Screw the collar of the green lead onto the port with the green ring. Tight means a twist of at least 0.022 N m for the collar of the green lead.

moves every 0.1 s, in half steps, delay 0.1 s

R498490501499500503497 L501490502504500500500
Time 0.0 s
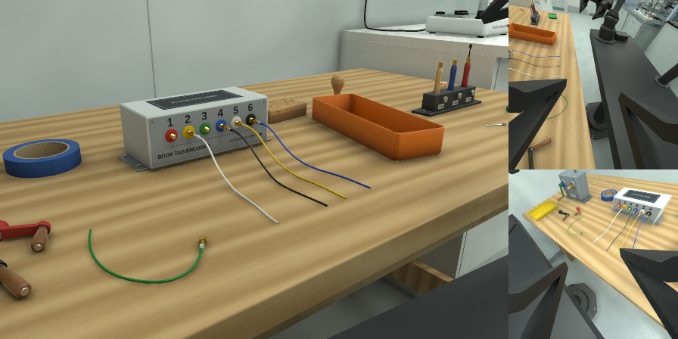C522 R559509368417555510513501599066 L464500319582552523530495405066

R487496498506496499500
R471504494513488490492
R445514486524478481500
R422520479533466473492
R402526473545456466500
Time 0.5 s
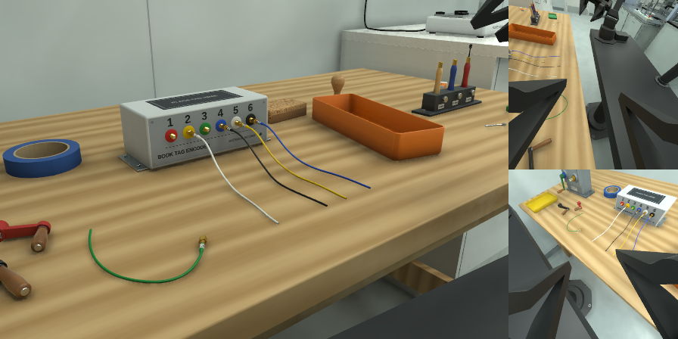C522 R555511367420559509506493600049 L464500319582552523530495405066

R386532466556448457491
R374536461563442453500
R366540459569440452491
R361542460572440450500
R358544462573440451491
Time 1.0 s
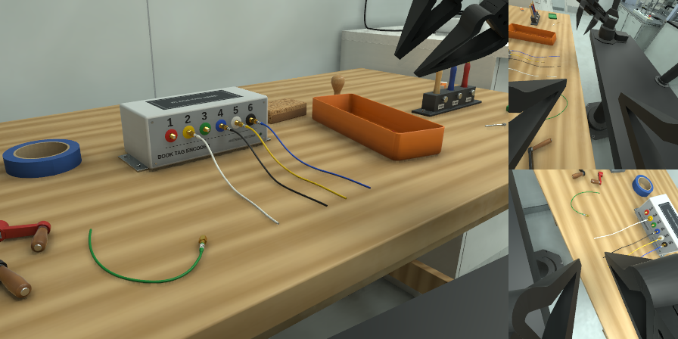C522 R534519361438578510465462585031 L464500319582552523530495405066

R358548462575442450500
R361554462576444452500
R368568463579448453500
R374584466579450453500
R388590469576456456500
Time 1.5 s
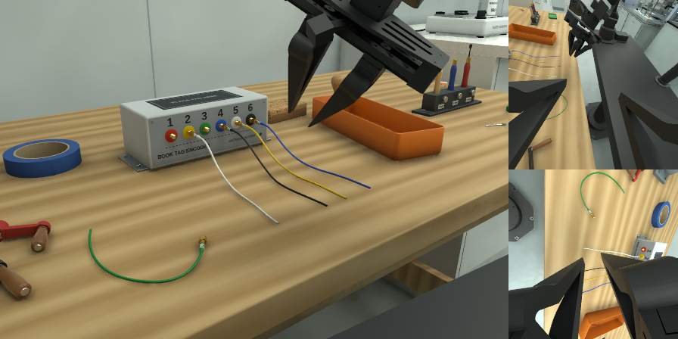C522 R508531354460586532423449539022 L464500319582552523530495405066

R402588473569462463500
R421572477557470470500
R440552482544478480500
R459526490531486489500
hold
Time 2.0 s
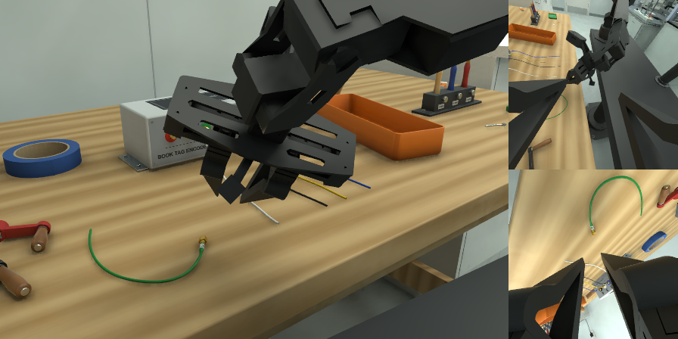C522 R493549350470576558407463501022 L464500319582552523530495405066

hold
R489484497504498502500
hold
R492482498
hold
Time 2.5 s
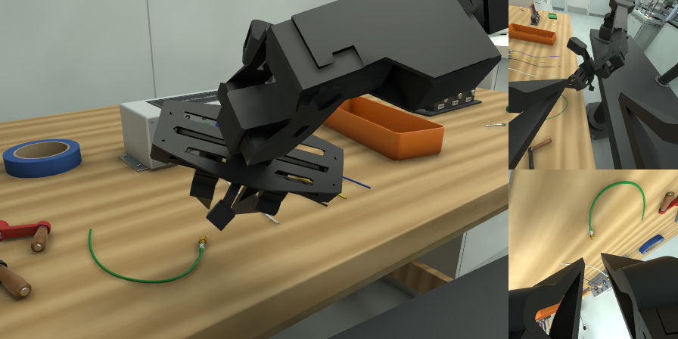C522 R491551350470574561406465497022 L464500319582552523530495405066

R485488507500500504500
R476500519496502505500
R465518535493504504500
R454538548490506503497
R455542550490506503500
R461534544
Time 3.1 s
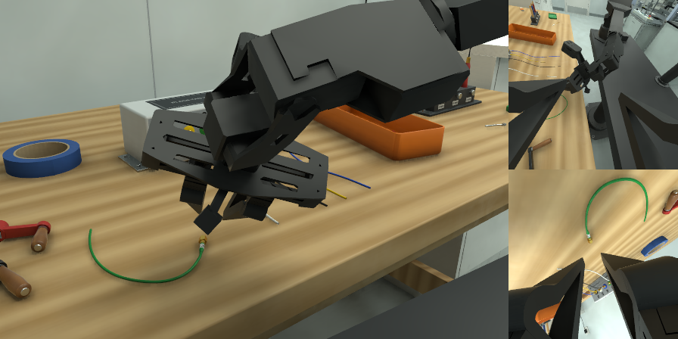C522 R488555353471575559406465499021 L464500319582552523530495405066

R472518531496504505500
R480502517
hold
hold
hold
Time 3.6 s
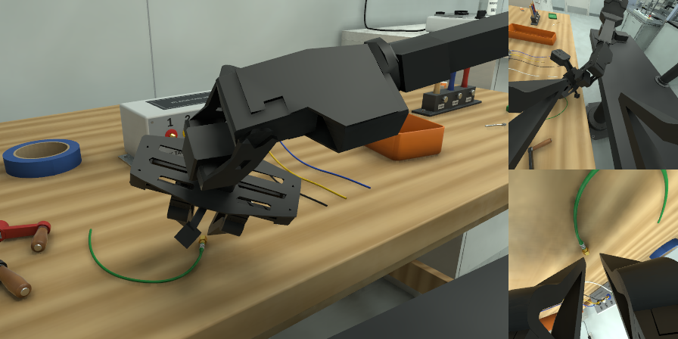C522 R484562359473577558406465503019 L464500319582552523530495405066

R490486503498500504497
R497500507499498503500
R504518511502496499500
R507524512
R504518511
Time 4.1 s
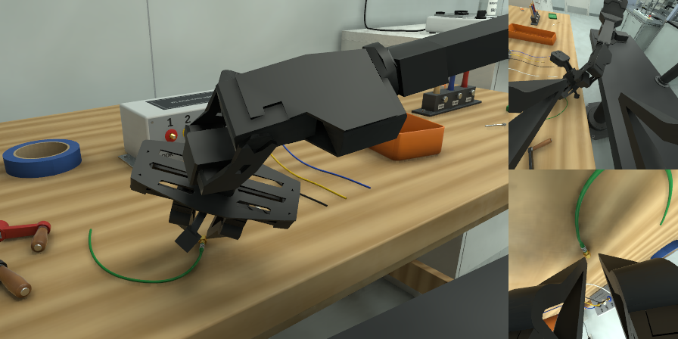C522 R484564359473577557406466502016 L464500319582552523530495405066

R502514511
R502516511498502501484
hold
R502514511
R502514511
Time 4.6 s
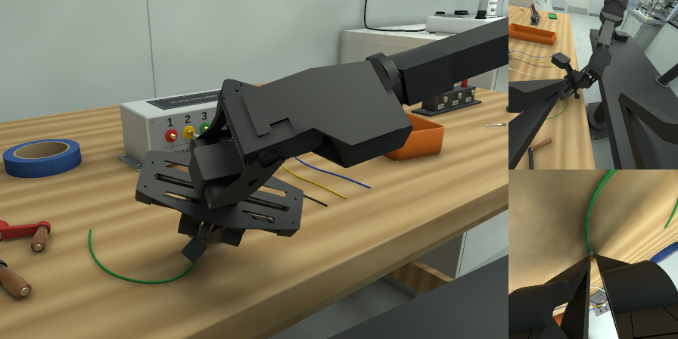C522 R484565359472576558406465500007 L464500319582552523530495405066

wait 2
R500464516497500502500
R499416522496496505500
R498372532496492505500
R493334544500486507500
R492312561502474511500
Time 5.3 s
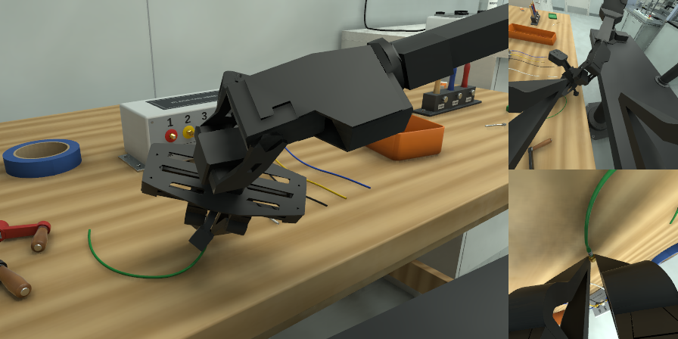C522 R486562362473578557405469497007 L464500319582552523530495405066

R500320582504462507500
R503346603506452506500
R503370617505448504500
R505388621507446503500
R504394623508446505500
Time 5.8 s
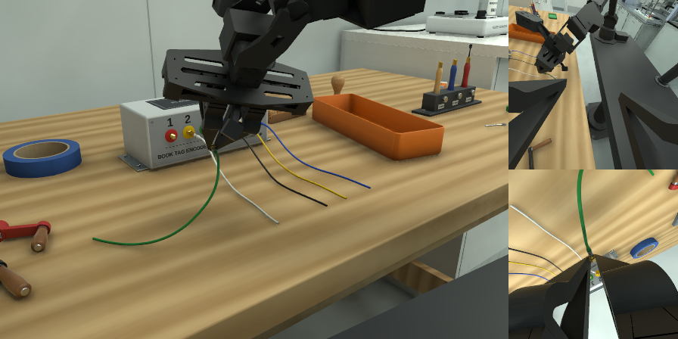C522 R486543378461578549409474469007 L464500319582552523530495405066

R498394629509448507500
R490396632508452509500
R488434617505466509500
R486472590502480508500
R487482557500492507500
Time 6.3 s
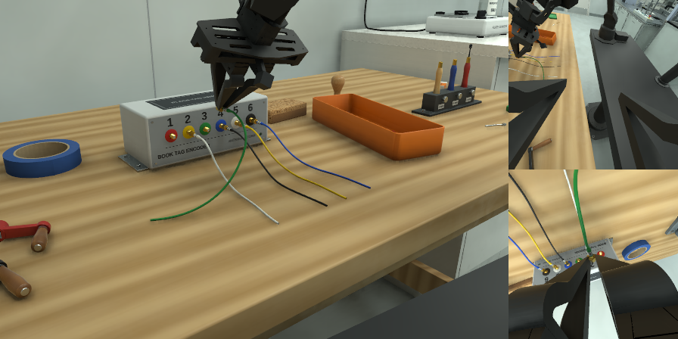C522 R487536401450578537423480439007 L464500319582552523530495405066

R490492529
hold
hold
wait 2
R493486511505502504500
R493496520505504501500
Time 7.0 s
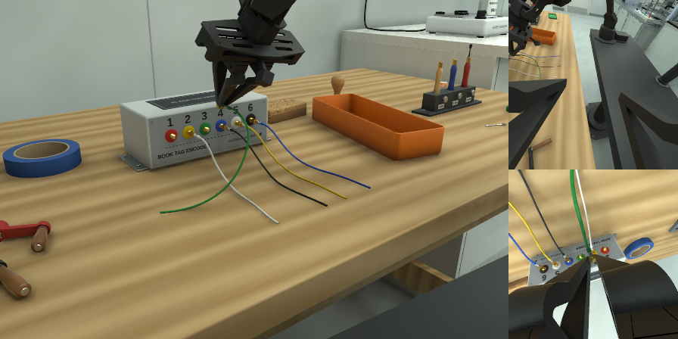C522 R487538406449579536424479438007 L464500319582552523530495405066

R493508532505506501500
R492518542504506500500
R491524547506506499500
R490526550506506499500
R488526549506506499500
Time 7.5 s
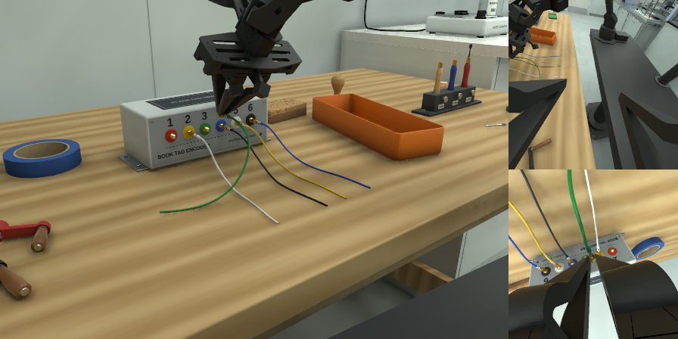C522 R486543411452579539422482440007 L464500319582552523530495405066

R485524549506506499500
R482516544504504500500
R482506536
R483494526
R485488518500502504500
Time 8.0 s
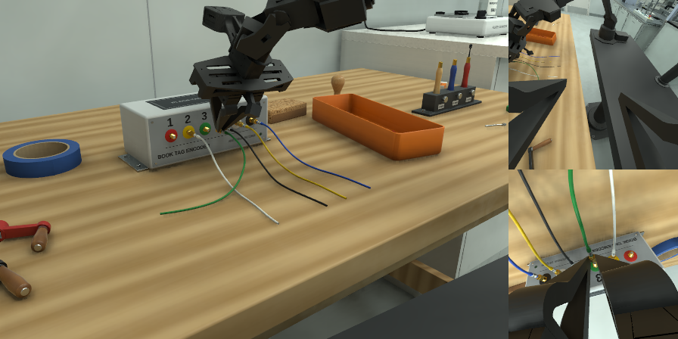C522 R485551418456579542420486442007 L464500319582552523530495405066

R487484513
hold
hold
hold
hold
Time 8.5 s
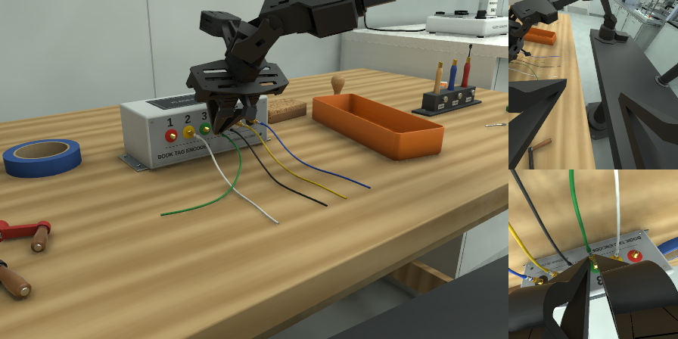C522 R484552420456580542419486442007 L464500319582552523530495405066

R488476512
R484474516
R487474517
R489476513
hold
hold
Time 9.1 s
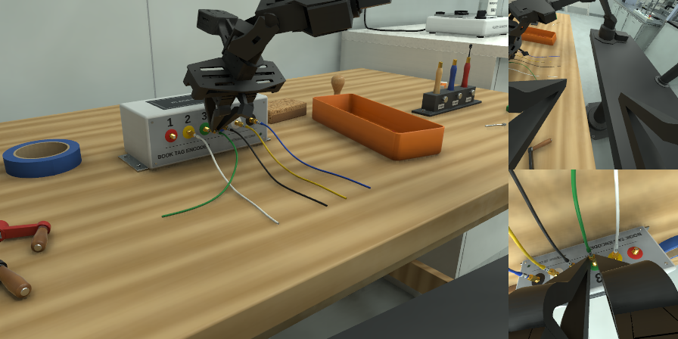C522 R482551422456580542420486442007 L464500319582552523530495405066

hold
R492478510
R489478513
hold
hold
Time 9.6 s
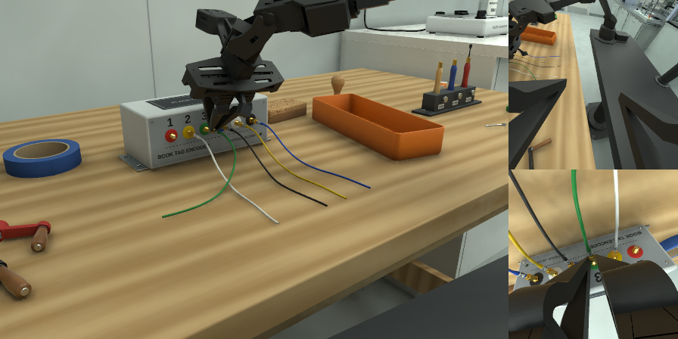C522 R482551422456580542420486442007 L464500319582552523530495405066

hold
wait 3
R492478507
R492480510
R490482511
R491482512
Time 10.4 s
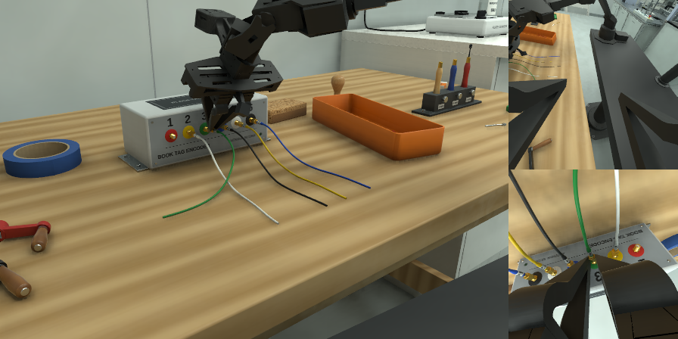C522 R481551423456580542420486442007 L464500319582552523530495405066

R492480510
hold
hold
R492478507
R492480507
R491480508
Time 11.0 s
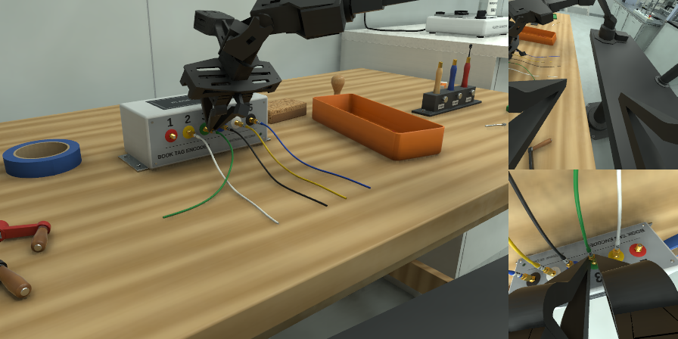C522 R481552424456580542419486442007 L464500319582552523530495405066

hold
R492480510
hold
hold
hold
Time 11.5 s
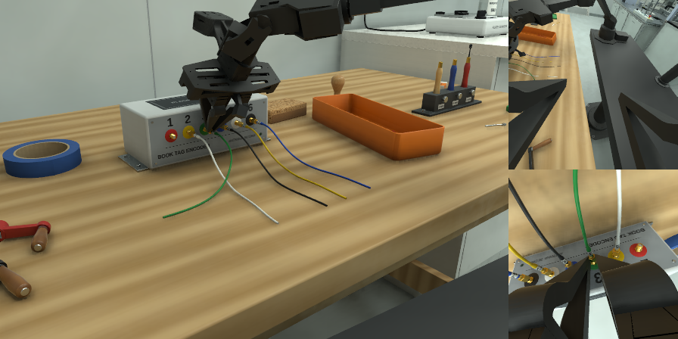C522 R481552424456580542419486443007 L464500319582552523530495405066

R492480507
hold
R492480510
hold
hold
R492458510499498514500
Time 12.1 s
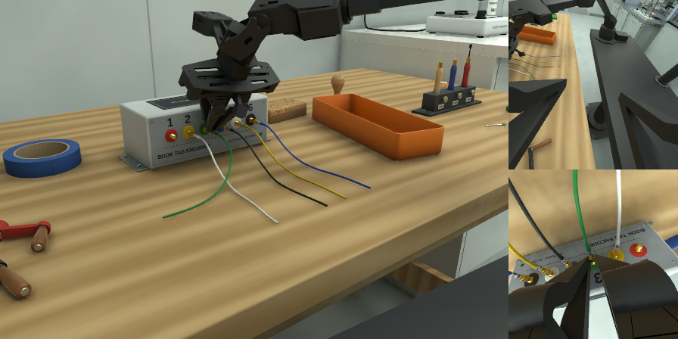C522 R480552424457580541419486443007 L464500319582552523530495405066

R492440510494498525500
R493436509483500538500
R495438508475504548500
R496438509466506548500
R496440509463506543500
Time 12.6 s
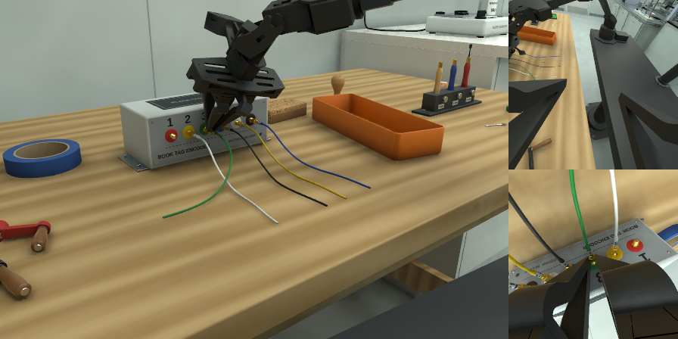C522 R481552424446577533422469445007 L464500319582552523530495405066

R495442508470506532500
R494444506481504523500
hold
hold
R494438501
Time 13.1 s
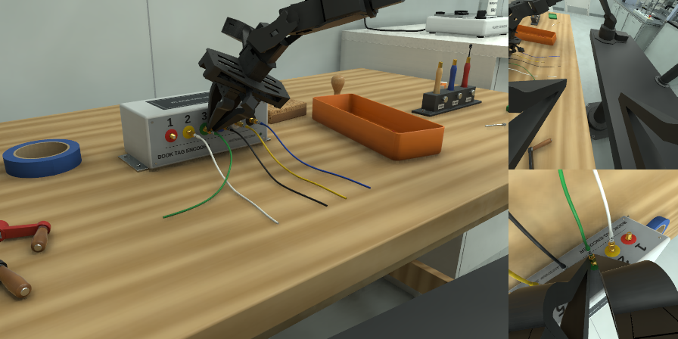C522 R481552425437575521426451454007 L464500319582552523530495405066

R494434501501500509510
R494432501501500509506
hold
hold
R490432506506500510500
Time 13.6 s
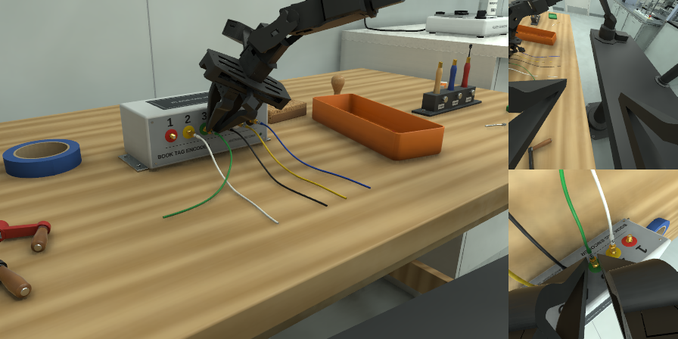C522 R482552424438576520426450455013 L464500319582552523530495405066

R486450504515500502500
R481468500527500491503
R479474496541498480500
R483484491553498468504
R489488493562496460500
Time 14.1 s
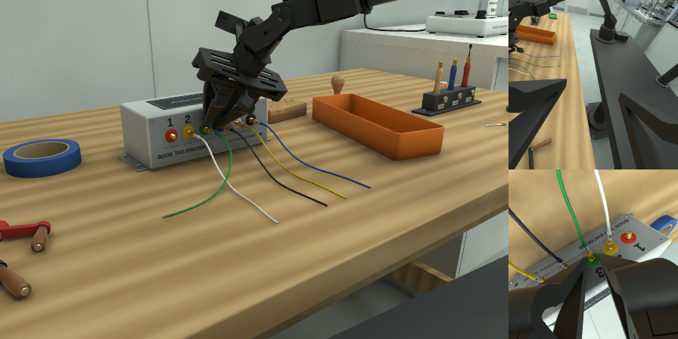C522 R480551424446577533421466449020 L464500319582552523530495405066

R489480497568494457500
R490480499566490458500
R490480499561490461496
R493482500550490470500
R493480500538492477500
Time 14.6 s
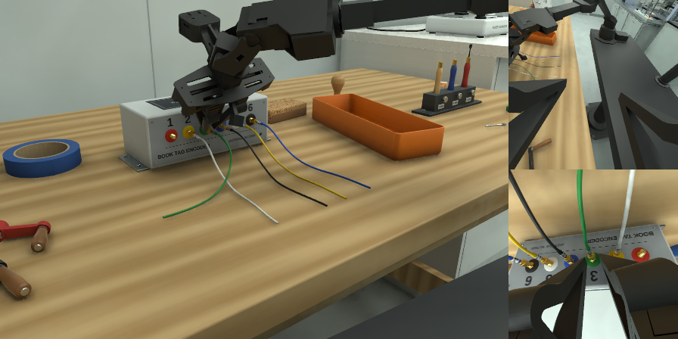C522 R480552424464573559420509440016 L464500319582552523530495405066

R492478502525494487500
hold
hold
hold
R494454506491504517500
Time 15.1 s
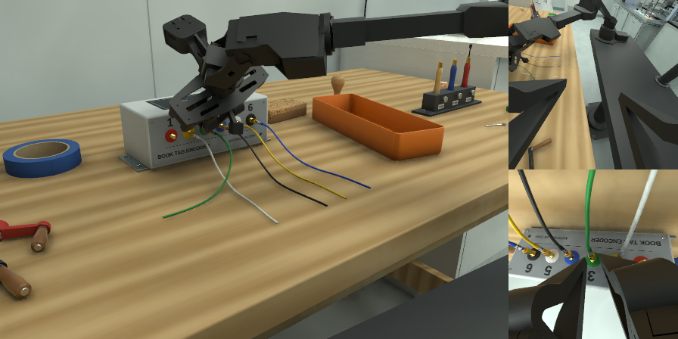C522 R480553424469568566424524440016 L464500319582552523530495405066

R495436508480506528504
R497430511469508537500
R494412513469508542500
R491408512479506536496
R491420508491504524500
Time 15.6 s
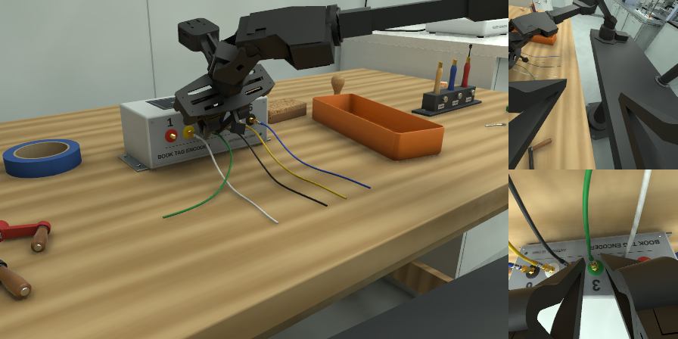C522 R481554424463574556420505441020 L464500319582552523530495405066

R489444502509498507503
R489462497523494491500
R488470496534492482500
R489484493536490478497
R492492495527494484500
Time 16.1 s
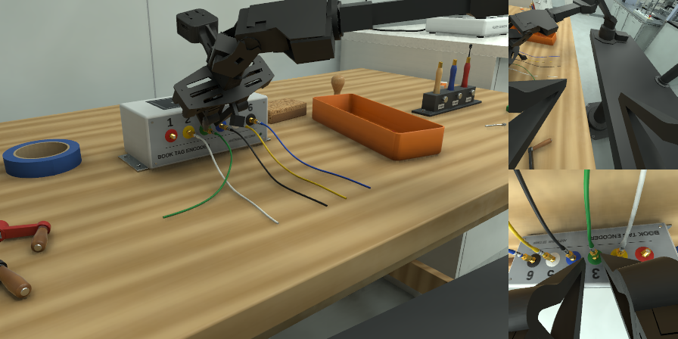C522 R480552425465571561421513440020 L464500319582552523530495405066

R493484500518496491500
hold
hold
hold
hold
hold
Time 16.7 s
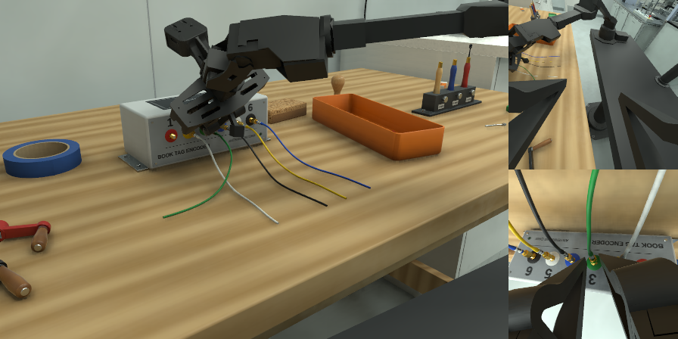C522 R480554424469568566424524440017 L464500319582552523530495405066

hold
R493476500504498502483
hold
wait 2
R495464503494502513500
R495442508476506531500
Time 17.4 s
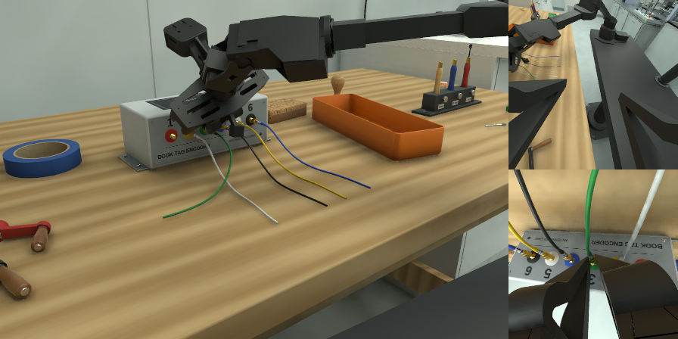C522 R480554424469568566424524440008 L464500319582552523530495405066

R495430510450510549500
R493428511427510565500
R493428511417508571500
R490426511418506573500
R490426511435504562500
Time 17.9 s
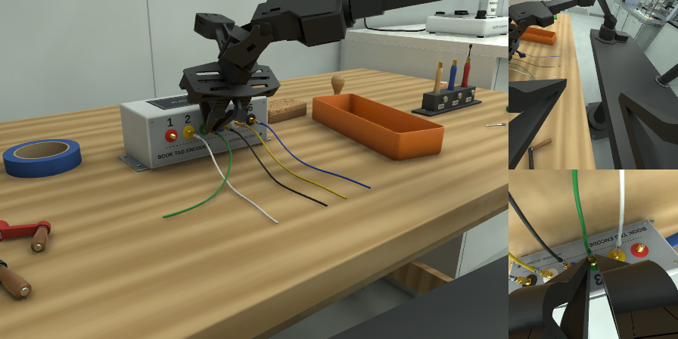C522 R480553425451578539420478444008 L464500319582552523530495405066

R489428509458506546500
hold
hold
R489428504
hold
